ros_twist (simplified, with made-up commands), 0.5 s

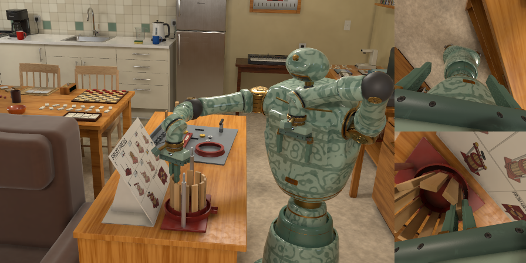R 609 -223 125, -1 0 -100, 17 -99 0, 9. L 287 73 226, 0 0 -100, 0 -100 0, 110. Base. Camera 1534 828 832, -66 -67 -35, -72 70 2

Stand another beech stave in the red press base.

right_twist: {linear: {x: 0.000, y: 0.000, z: 0.000}, angular: {x: 0.00, y: 0.00, z: 0.00}}
right_gripper: {position: 0.034}
left_twist: {linear: {x: 0.000, y: 0.000, z: 0.000}, angular: {x: 0.00, y: 0.00, z: 0.00}}
left_gripper: {position: 0.110}
cmd_vel: {linear: {x: 0.000, y: 0.000}, angular: {z: 0.000}}
